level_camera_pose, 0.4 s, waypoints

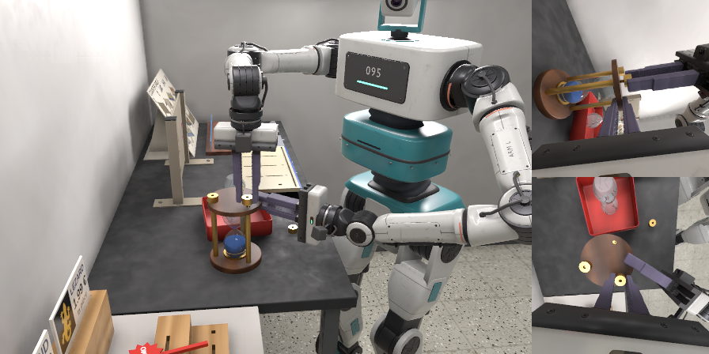R -40 453 879, 0 100 0, 99 0 -11, 24. L -19 484 923, -87 0 50, 0 -100 0, 10. Base. Camera 645, 0 42 91, 100 0 0
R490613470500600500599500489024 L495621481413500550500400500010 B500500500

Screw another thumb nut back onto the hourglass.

R490615470500600500599500490000 L495621481413499550501400500001
